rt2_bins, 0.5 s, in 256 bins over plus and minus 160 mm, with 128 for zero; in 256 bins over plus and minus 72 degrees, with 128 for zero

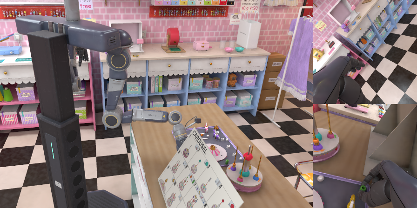R 169 -578 28, 22 -30 -93, -82 -57 0, 3, tips 15 33 125, 16 58 125, 6 43 73, -10 40 64, -21 39 58. L 410 369 289, 0 0 -100, -92 -39 1, 96, tips 15 12 123, 21 -106 124, 4 -106 125, -13 -107 122, -28 -104 102. Base. Camera -823 -962 858, 76 47 -44, 53 -85 3

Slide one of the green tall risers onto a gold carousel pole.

0 128 128 132 128 128 128 255 129 129 128 128 127 128 128 128 125 127 129 126 129 129 126 128 128 128 128 128 128 0 128 128 128 128 128 128 128 128 128 128 128 128 128 128 128 128 128 128
